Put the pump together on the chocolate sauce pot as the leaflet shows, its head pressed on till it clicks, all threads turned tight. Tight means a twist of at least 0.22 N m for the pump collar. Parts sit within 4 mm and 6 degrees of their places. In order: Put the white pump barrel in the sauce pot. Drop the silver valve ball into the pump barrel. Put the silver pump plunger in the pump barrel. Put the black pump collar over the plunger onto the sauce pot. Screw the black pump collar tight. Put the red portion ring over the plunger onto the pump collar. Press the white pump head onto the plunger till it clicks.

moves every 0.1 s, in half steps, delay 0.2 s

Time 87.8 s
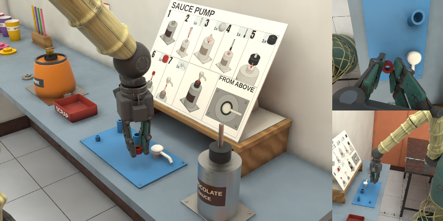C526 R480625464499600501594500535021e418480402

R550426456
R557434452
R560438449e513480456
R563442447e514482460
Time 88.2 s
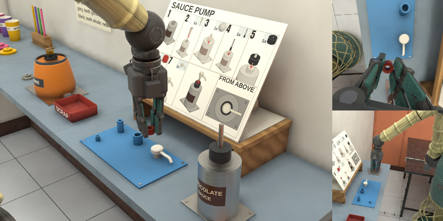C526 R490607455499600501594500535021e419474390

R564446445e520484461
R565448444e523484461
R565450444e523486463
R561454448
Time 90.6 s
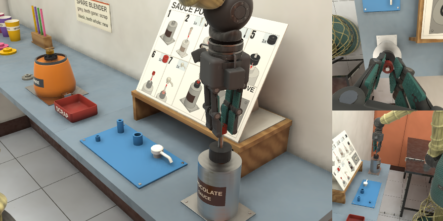C526 R526595426499600500594501535021e434471384

R499520501
R499510499
R500504500
hold
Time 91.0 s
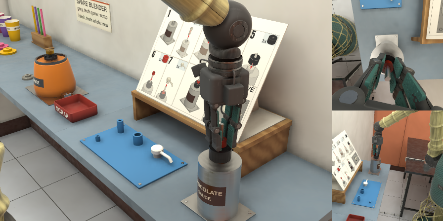C526 R526601426499600500594501535021e436472386

hold
R499500499500500500515
hold
hold
hold
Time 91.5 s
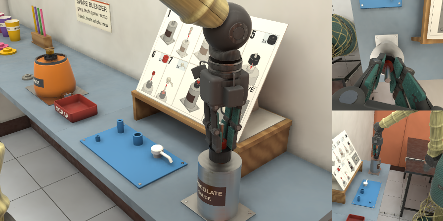C526 R526601425499600500594501535031e436472386

R499496501
R499478501500498500500
R500458500500496500500e476494490
R499432499501494499500e449502505
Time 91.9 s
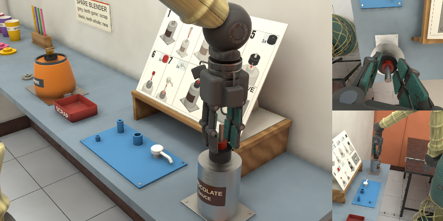C526 R526600426499600500594501535036e435472385

R494420506500492500518e443502503
R479442530500490500500e459502498
R466480551500486500500
R457522565500486500500
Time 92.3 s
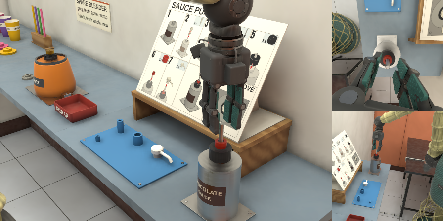C526 R525586427500600500592500540046e425472385

R453548569500490500500
R452558568500492500500e490518544
R452558568500490500500e490520547
R452558568500490500500e496522544
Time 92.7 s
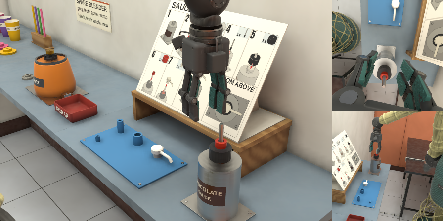C526 R515592441500600500588500548054e422475392

R452560568501492501500e497522542
R454560568503492500500
R454558568501490499500
R453556569500490500500
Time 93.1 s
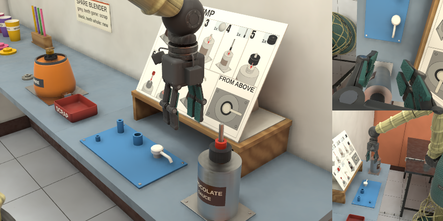C526 R505605456499600500584501554054e421480402

R454558568501490501500e497528545
R459556561503490500500
R464552552503492500500
R474540534501494501500
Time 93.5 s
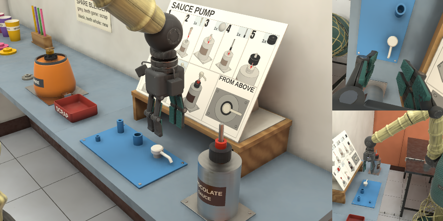C526 R495618471500600500580501560054e420486412

R489530517
R496514507
R499502501501500499500
hold
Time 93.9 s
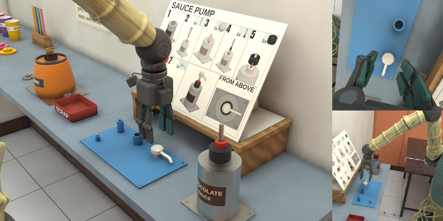C526 R490627477499600500577501563054e421489416

hold
hold
hold
hold
R500500497
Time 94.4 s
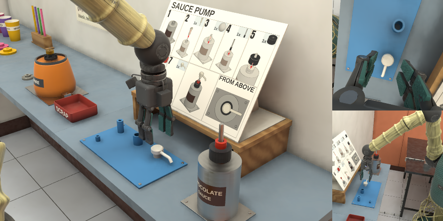C526 R490626477500600500577500563054e421489416

hold
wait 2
R501516501
R501532501e510514521
R501540501e511516523
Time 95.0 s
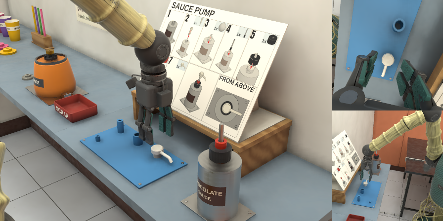C526 R490627477500600501577500563054e422489417

R500536503e514514520
R499530501e513512516
R499524499e510510513
R499514499
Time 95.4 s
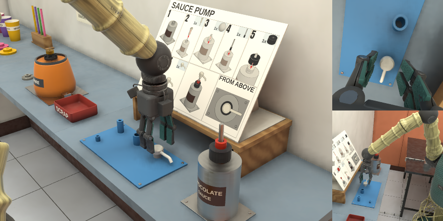C526 R491635477500600500577500563054e424493421

hold
hold
R500498500500500500467
hold
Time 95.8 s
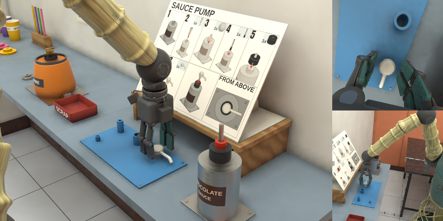C526 R490638477500600500577500563054e425493422

hold
hold
hold
hold
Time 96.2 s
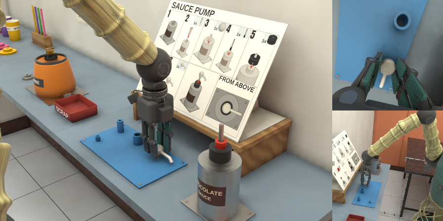C526 R491638477500600500577500563031e425493422

R499476499
R499450499
R500422497e472474463
R503404494e466472455
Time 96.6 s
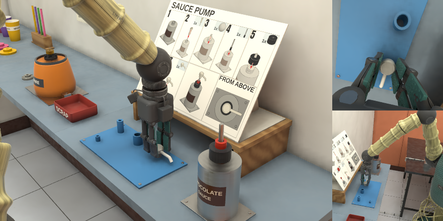C526 R491634477500600500577500563031e423491419

R507394487e468468447
R511392477e473468445
R520398466e483468443
R524406456e490468442
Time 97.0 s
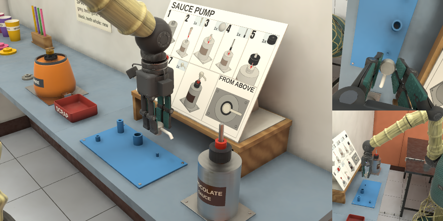C526 R492613475500600501577499563031e416484408

R533416442e499468442
R540428430e505470442
R547444420e513472445
R551458413e519476448
